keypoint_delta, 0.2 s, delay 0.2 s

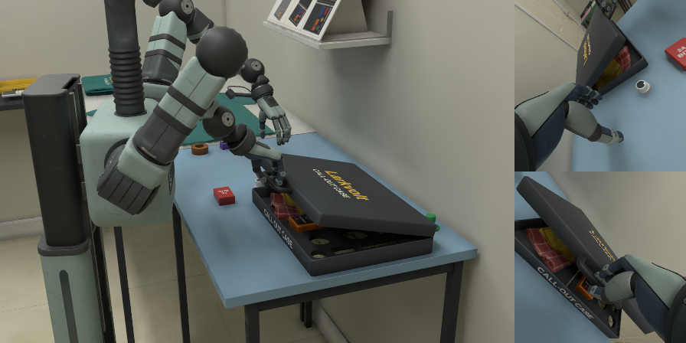R 16 549 1315, 12 99 3, 94 -12 32, 2, tips 13 31 104, 18 45 106, 3 44 105, -11 44 104. L 27 560 1669, 0 100 -1, -61 1 79, 66, tips 13 0 105, 17 -79 105, 3 -79 105, -11 -79 102. Base. Camera 1484, -1 37 93, 100 2 0

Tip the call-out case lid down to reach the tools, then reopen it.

R491540497500500500492502497t500503499i499497499m500499500r501497499 L500500500502500497497500504t500500500i500500500m500500501r500500500 B500500500
